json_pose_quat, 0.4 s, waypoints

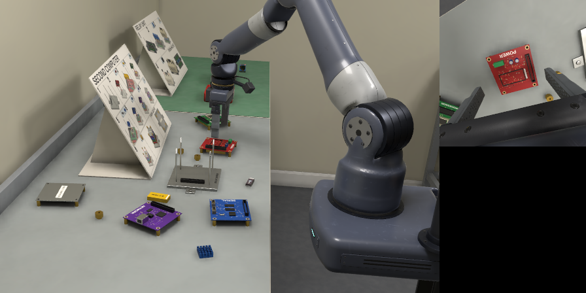R 417 -397 73, 2 0 -100, 15 99 0, 110. Base. Camera 315 1042 605, 6 -92 -38, -100 -9 4
{"arm": {"position": [0.417, -0.397, 0.073], "rotation": [0.010, 0.073, 0.997, 0.001], "gripper": 0.110}, "base": [0.000, 0.000, 0.000]}

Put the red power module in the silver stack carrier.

{"arm": {"position": [0.417, -0.394, 0.023], "rotation": [-0.001, 0.068, 0.998, 0.002]}}
